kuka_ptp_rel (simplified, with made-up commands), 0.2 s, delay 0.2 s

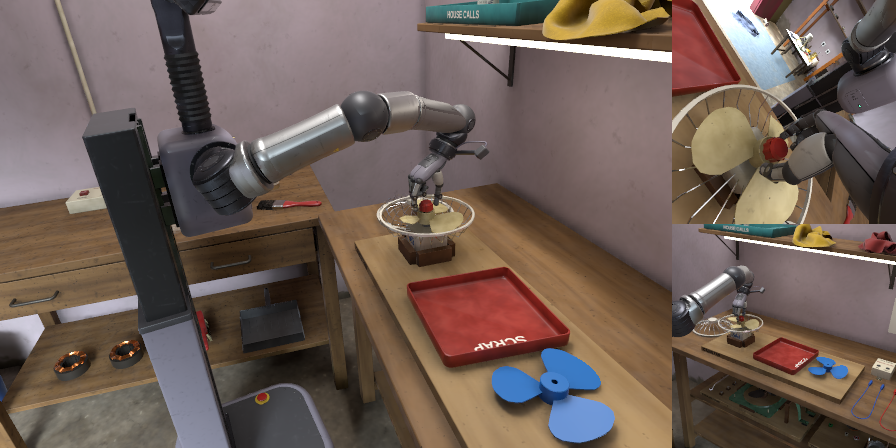R joints 115 19 40 58 146 107 20, 503 -163 155, 0 1 -100, -100 -3 0, 27, tips 13 12 104, 12 66 106, 5 36 62, -9 34 55. Torso joints 735. Camera -14 -981 588, 30 85 -44, 92 -38 -9

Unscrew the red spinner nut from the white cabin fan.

PTP_REL {A1 -0.75, A2 11.23, A3 9.02, A4 9.10, A5 -3.64, A6 -11.30, A7 22.87}
